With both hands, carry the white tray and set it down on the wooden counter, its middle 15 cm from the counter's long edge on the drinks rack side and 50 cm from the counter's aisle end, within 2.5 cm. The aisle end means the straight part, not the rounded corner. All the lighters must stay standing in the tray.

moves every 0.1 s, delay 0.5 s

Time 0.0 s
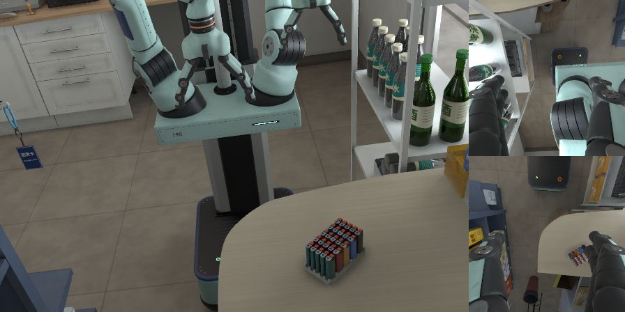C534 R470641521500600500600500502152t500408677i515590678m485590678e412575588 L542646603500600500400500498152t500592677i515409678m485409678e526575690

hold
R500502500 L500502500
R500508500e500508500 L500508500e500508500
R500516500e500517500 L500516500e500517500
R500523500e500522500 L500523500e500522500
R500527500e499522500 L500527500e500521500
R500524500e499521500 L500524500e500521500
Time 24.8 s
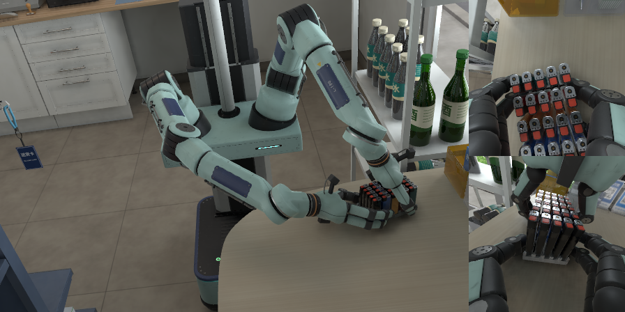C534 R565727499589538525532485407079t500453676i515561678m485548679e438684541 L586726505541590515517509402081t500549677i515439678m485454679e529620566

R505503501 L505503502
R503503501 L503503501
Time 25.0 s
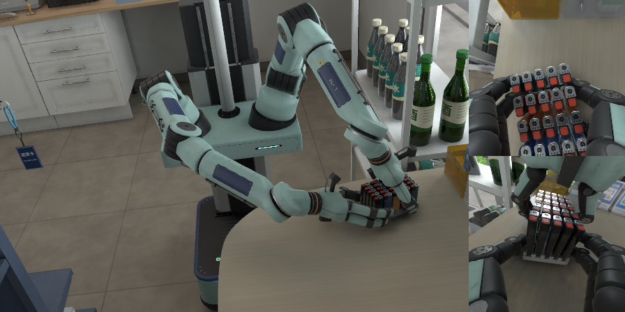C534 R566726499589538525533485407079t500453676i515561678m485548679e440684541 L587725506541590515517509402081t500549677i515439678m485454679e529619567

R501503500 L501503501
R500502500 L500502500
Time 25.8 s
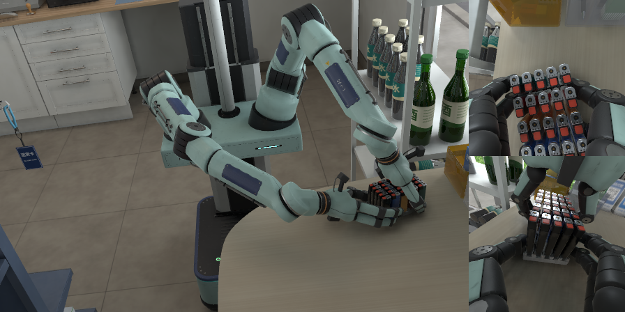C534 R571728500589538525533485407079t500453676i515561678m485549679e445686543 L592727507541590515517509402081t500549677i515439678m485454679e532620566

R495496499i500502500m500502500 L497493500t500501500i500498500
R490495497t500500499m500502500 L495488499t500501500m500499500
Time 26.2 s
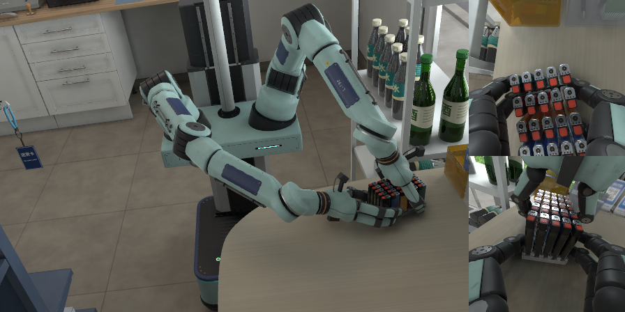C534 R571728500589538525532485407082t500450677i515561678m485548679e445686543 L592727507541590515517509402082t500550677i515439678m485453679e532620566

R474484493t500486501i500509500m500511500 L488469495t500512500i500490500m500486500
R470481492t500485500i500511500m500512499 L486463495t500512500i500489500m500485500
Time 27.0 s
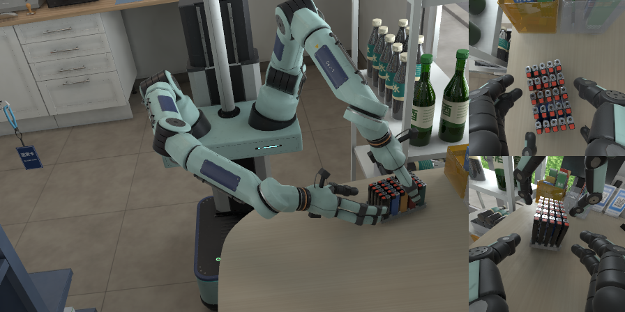C534 R557719496589538525532485406110t500436677i515574678m485563679e432679540 L585709504541590515517508402111t500565677i515426679m485437679e528615571

R494495499i500497500e496500499 L498492499
R498499500 Li500502500
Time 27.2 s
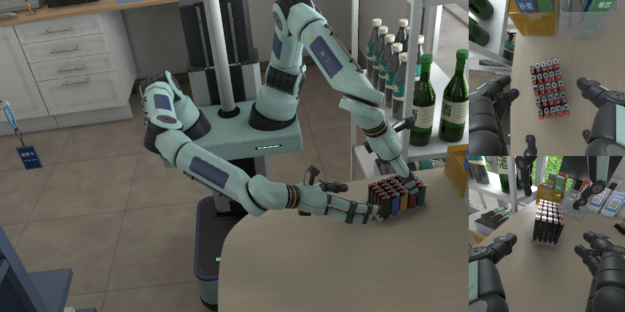C534 R550714494589538525532485406120t500431677i515579678m485568678e427675539 L583701503541590515517508402120t500569676i515422678m485432678e527613573

Ri500498500 Li500503500
Ri500497500 Li500503500
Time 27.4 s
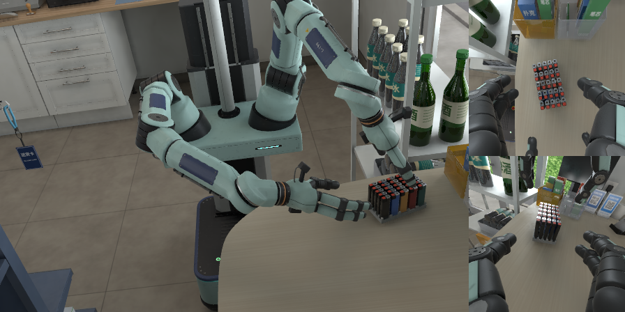C534 R544709493589538525532485406121t500430677i515578678m485569678e422673538 L580693502541590515517508402121t500570676i515423678m485431678e526612575

Ri500497500 Li500503500
Ri500497500 Li500503500
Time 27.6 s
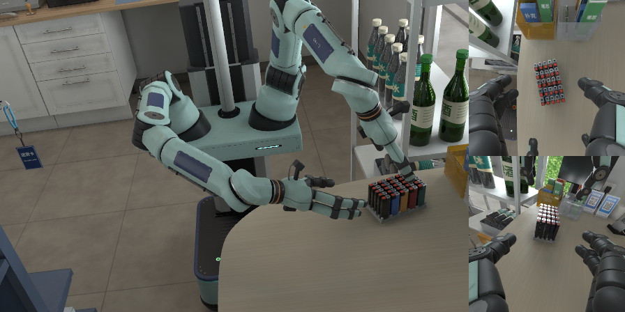C534 R542707492589538525532485406120t500430677i515576678m485569678e419671539 L579690502541590515517508402121t500571676i515425678m485431678e525611575

Ri500497500 Li500503500
Ri500497500
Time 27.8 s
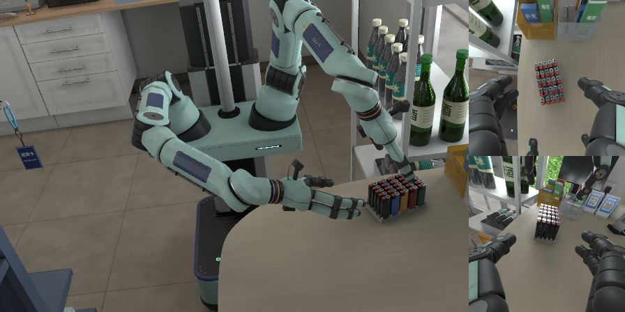C534 R542707492589538525532485407120t500430677i515575678m485569678e419671538 L579690502541590515517509402120t500571676i515426678m485431678e525611575

hold
hold
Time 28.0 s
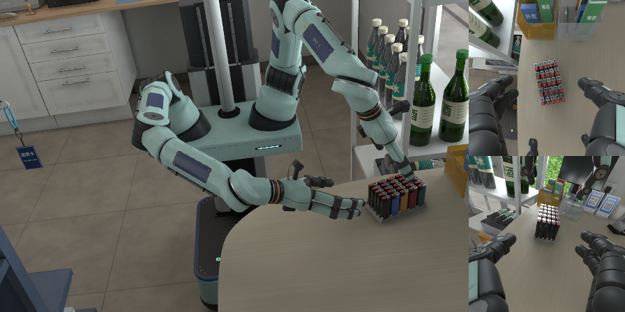C534 R542707492589538525532486407119t500430677i515573678m485569678e419671538 L579690502541590515517509402119t500571676i515427678m485431678e525611575

hold
hold
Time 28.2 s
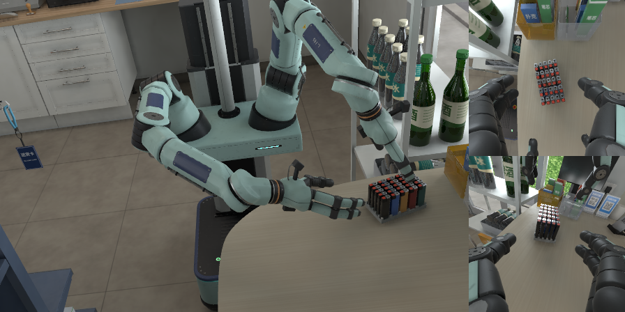C534 R542707492589538525532486407118t500430677i515572678m485569678e419671538 L579690502541590515517509402118t500571676i515429678m485431678e525611575

hold
hold
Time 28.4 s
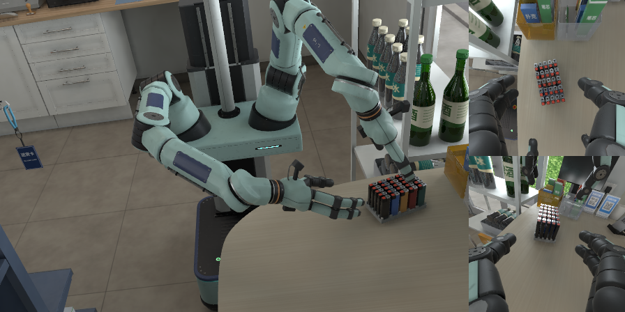C534 R542707492589538525532486407117t500430677i515570678m485569678e419671538 L579690502541590515517509402118t500571676i515430678m485431678e525611575

done
